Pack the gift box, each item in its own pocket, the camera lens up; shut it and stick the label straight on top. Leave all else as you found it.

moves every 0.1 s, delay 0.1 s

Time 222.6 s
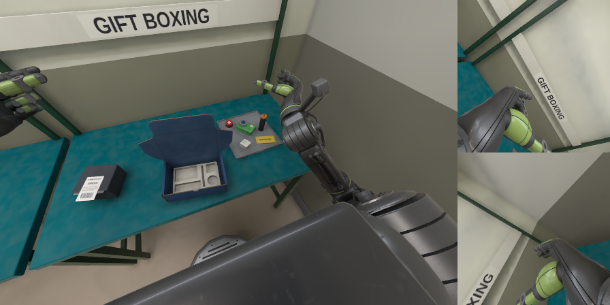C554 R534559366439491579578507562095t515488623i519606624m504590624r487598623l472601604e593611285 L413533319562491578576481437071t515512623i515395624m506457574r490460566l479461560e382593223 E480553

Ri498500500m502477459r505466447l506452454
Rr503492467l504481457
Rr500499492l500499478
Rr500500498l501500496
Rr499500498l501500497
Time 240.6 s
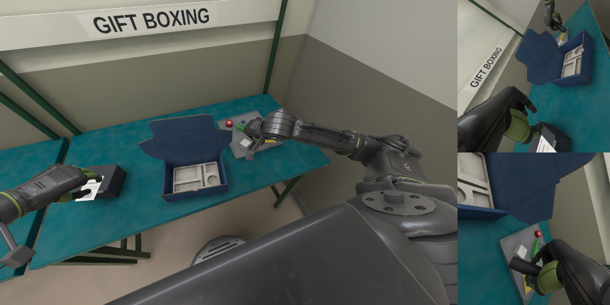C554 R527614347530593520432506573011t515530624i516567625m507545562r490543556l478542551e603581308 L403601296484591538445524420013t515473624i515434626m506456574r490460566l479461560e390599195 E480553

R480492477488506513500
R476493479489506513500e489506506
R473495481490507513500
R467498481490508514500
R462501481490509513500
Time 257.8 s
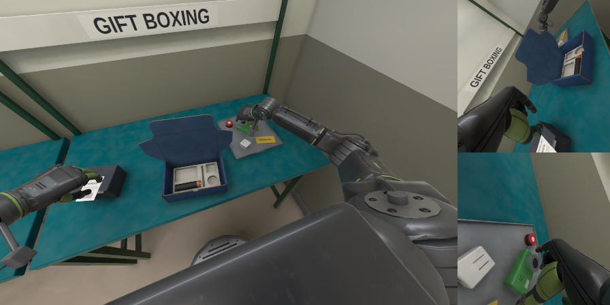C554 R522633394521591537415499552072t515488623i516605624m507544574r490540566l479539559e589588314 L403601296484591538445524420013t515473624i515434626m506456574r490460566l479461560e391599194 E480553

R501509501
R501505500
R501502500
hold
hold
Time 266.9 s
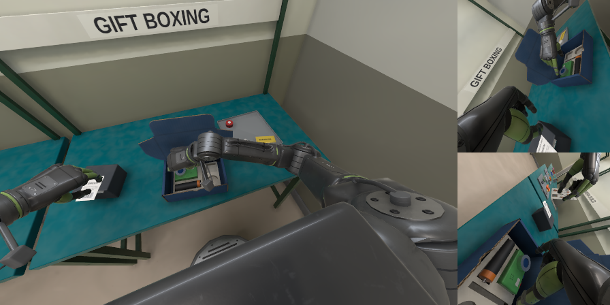C554 R458623326489591541402498480065t515492624i515602625m507543573r490540565l479539559e559600317 L403601296484591538445524420013t515473624i515434626m506456574r490460566l479461560e391599195 E480553

R533488502498505501500
R546497504497507501500t500510500i500488500
R551501505496508500500t500509499i500495500
R552502505496508500500t500504500i500495501
R553503506497508501500t500504500i500497500
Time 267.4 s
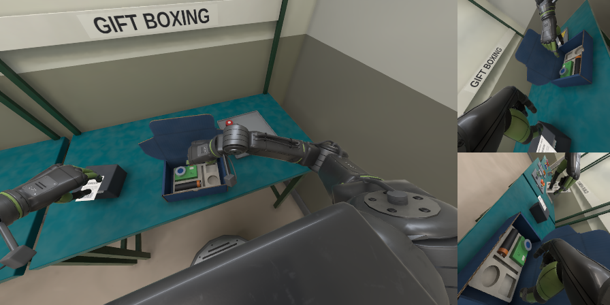C554 R479619328493592537401496491042t515507624i515586625m507543574r490540566l479539559e576596316 L403601296484591538445524420013t515473624i515434626m506456574r490460566l479461560e391599195 E480553

R553503505497508501500t500502500i500497500
R552503505496508500500t501508500i501492500m500500498r500500498l500501499
R552503506496508500500t500502500i500497500m499500500r499500500l501500500
R551503507496508500500i500502500r500500501
R546503510496508500500t500497500m500500501r500500501l500500501
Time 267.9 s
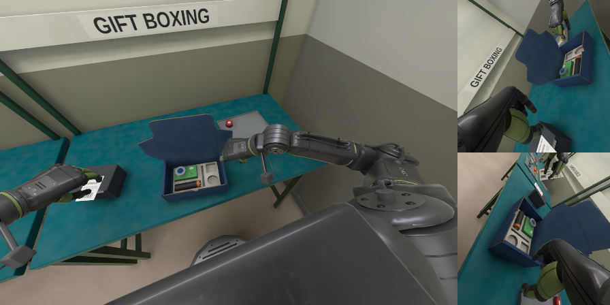C554 R510621332497595531400495507034t515512625i515580626m506543574r490540566l479539559e609580301 L403601296484591538445524420013t515473624i515434626m506456574r490460566l479461560e390599195 E480553

R539503517497508501500
R529503526497508501500
R519504536496509500500
R508505544496508500500
R500504549496508501500
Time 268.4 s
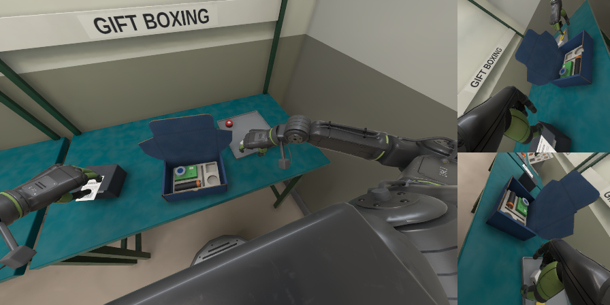C554 R523624345500597525403495522038t515510625i515583626m506543574r490540566l478539560e616571297 L403601296484591538445524420013t515473624i515434626m506456574r490460566l479461560e390599195 E480553

R493504550496508500500
R488504549497508500500
R483504547497508500500e466517526
R479503546497509500500
R476503546497508500500
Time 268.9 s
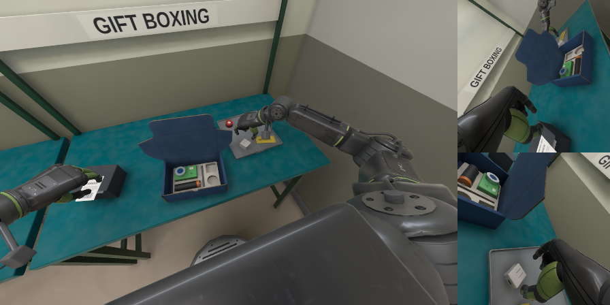C554 R518626372502599517407496537038t515510625i515583626m506543574r490540566l478539560e601582309 L403601296484591538445524420013t515473624i515434626m506456574r490460566l479461560e390599195 E480553

R475503546497508501500
R475503546498509501500
R475503545498509500500
R478502539498507500500
R484501529499505500500
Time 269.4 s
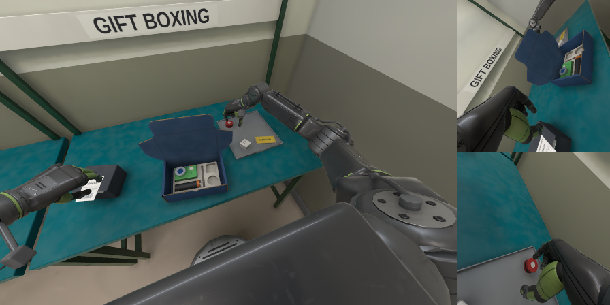C554 R504629396503599509414498551038t515510625i515583626m506543574r490540566l478539560e576585323 L403601296484591538445524420013t515473624i515434626m506456574r490460566l479461560e391599194 E480553

R491500518500503500500
R497499507
hold
hold
hold
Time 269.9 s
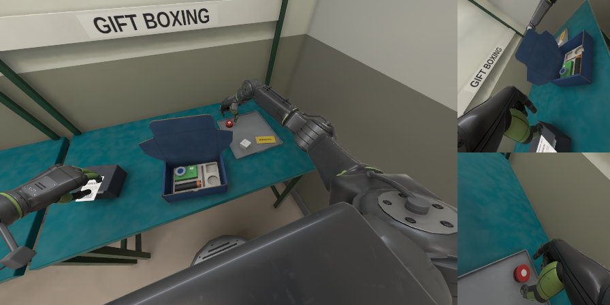C554 R501629403504600508416499554038t515510625i515583626m506543574r490540566l478539560e564583327 L403601296484591538445524420013t515473624i515434626m506456574r490460566l479461560e391599194 E480553

hold
hold
R500499499
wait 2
R501502499
R501505499
R501509499
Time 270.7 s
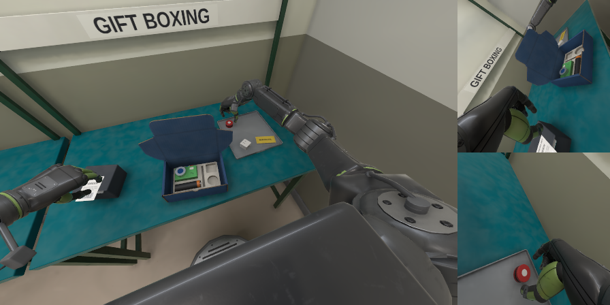C554 R501630403504600509416499554038t515510625i515583626m506543574r490540566l478539560e564584327 L403601296484591538445524420013t515473624i515434626m506456574r490460566l479461560e391599194 E480553

R501511500
R501512500500501500500
R501511499
R502509499
R502506500
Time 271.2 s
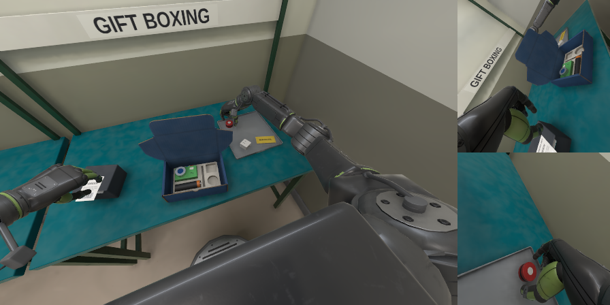C554 R501636403504600508416499555038t515510625i515583626m506543574r490540566l478539560e563586326 L403601296484591538445524420013t515473624i515434626m506456574r490460566l479461560e391599194 E480553

hold
hold
R500499499t500505500i500495500
hold
Rt500505500
Rt500504500i500495500
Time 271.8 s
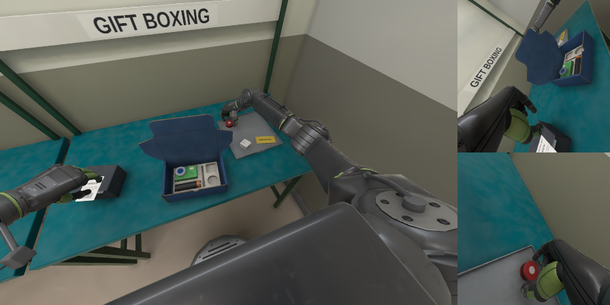C554 R501638403504600508416499555033t515513625i515580626m506543574r490540566l478539560e563586326 L403601296484591538445524420013t515473624i515434626m506456574r490460566l479461560e391599194 E480553

Rt500503500i500495500
Rt500504500i500495500
Rt500504500i500494500
Rt500504500i500494500
Rt500504500i500494500
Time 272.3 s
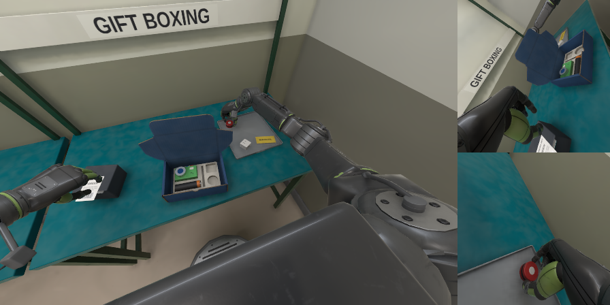C554 R501638403504600508416499555024t515519625i515573626m506543574r490540566l478539560e563586326 L403601296484591538445524420013t515473624i515434626m506456574r490460566l479461560e391599194 E480553

Rt500503499i500496499
Rt500508498i501492498m500500498r500500498l501500498
Rt501513497i502488497m500500497r500500497
R501498499t501514497m500500497l501500497
R501493499t501514498i501487497m500500497r500500497
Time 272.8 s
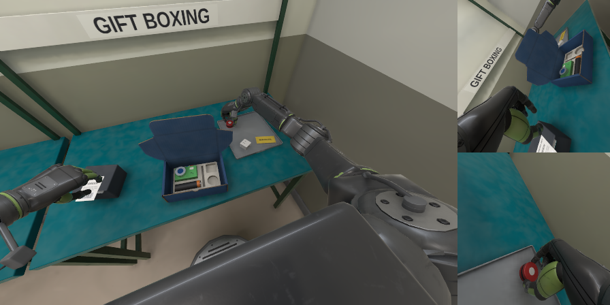C554 R501638403504600508416499555021t515520624i516570625m507544571r490540564l479539558e563586325 L403601296484591538445524420013t515473624i515434626m506456574r490460566l479461560e391599194 E480553

R501486499m500500497r500500497l501500497
R501478499m500500497r500500497
R502475497m500500497r500500497l500500498
R507479487m500500497r500500497l500500498
R512486475e531500492
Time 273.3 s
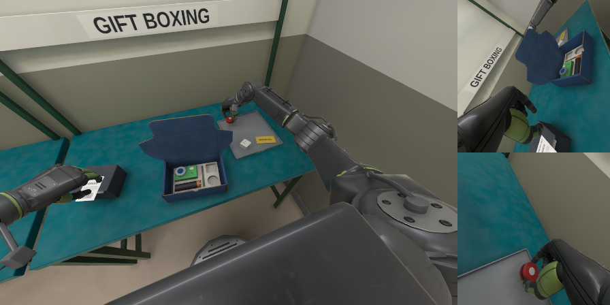C554 R501629402504600509416498555021t515521624i515570625m507544567r490540560l479539554e565584326 L403601296484591538445524420013t515473624i515434626m506456574r490460566l479461560e391599194 E480553

R518493464m500500497r500501498l500501498
R521497456
R522498453
R522498453m500501499r499501499l500501499
R521497453
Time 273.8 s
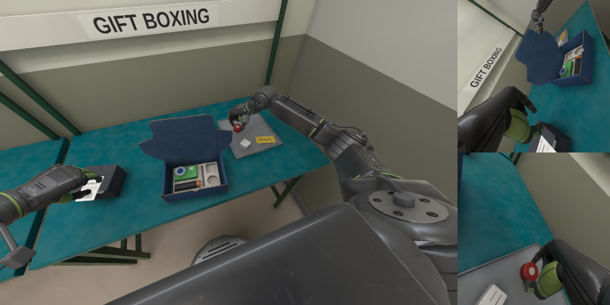C554 R513626378504600509416498555021t515521624i515570625m507544564r490541557l479541552e591585315 L403601296484591538445524420013t515473624i515434626m506456574r490460566l479461560e390599194 E480553

R519495453
R518492453m500501499r500501499l500501499
R517490454
R514489454
R510488455
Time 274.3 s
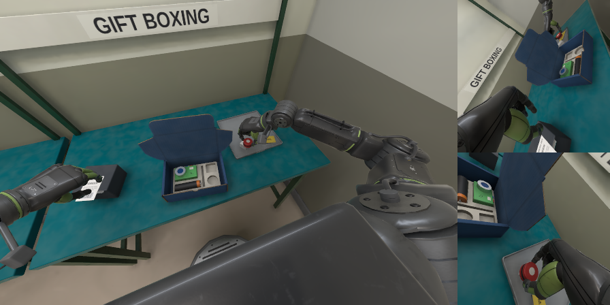C554 R521623356504600509416498555022t515521624i515570625m507545562r490542556l478542551e606580305 L403601296484591538445524420013t515473624i515434626m506456574r490460566l479461560e390599195 E480553

R501489459
R492490463
R480492469499500500500
R470494472
R461496477e467529522
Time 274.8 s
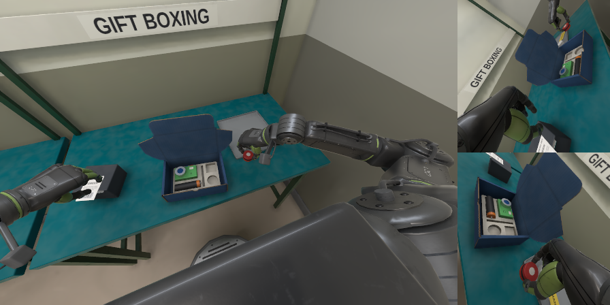C554 R517618335503600508416498555022t515521624i515570625m507545562r490542556l478542551e611576301 L403601296484591538445524420013t515473624i515434626m506456574r490460566l479461560e390599195 E480553

R456497479
R453496480
R453497481
R455498481
R461501483
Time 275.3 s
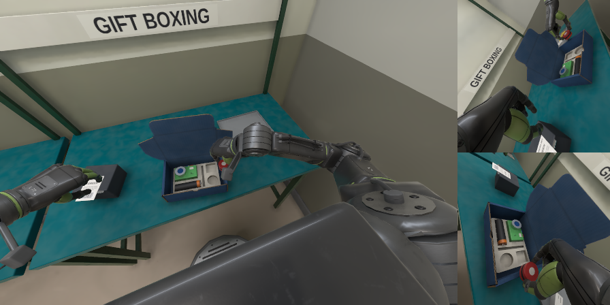C554 R491616323504600508416499555022t515521624i515570625m507545562r490542556l478542551e581595314 L403601296484591538445524420013t515473624i515434626m506456574r490460566l479461560e391599195 E480553

R475510489
R490520495
R500525498
R502526499
R502521499
